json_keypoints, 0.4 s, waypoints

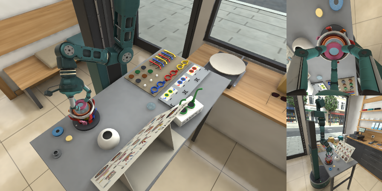R 43 -331 142, 0 0 -100, -68 74 0, 47, tips 0 -33 152, 27 16 152, -28 16 152. Base. Camera 579 -535 759, -40 52 -75, 78 62 1
{"arm": {"points": [43.5, -330.9, 261.8, 66.2, -355.6, 141.8, 20.7, -305.9, 141.9], "thumb": [0.0, -32.6, 151.8], "index": [26.9, 15.5, 151.7], "middle": [-27.8, 16.1, 151.9]}, "base": [0.0, 0.0, 0.000]}

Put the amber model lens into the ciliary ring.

{"arm": {"points": [43.4, -330.9, 284.0, 72.0, -362.1, 164.0, 14.6, -299.4, 164.0], "thumb": [0.0, -41.5, 152.7], "index": [34.9, 20.5, 152.7], "middle": [-34.8, 20.1, 152.9]}}
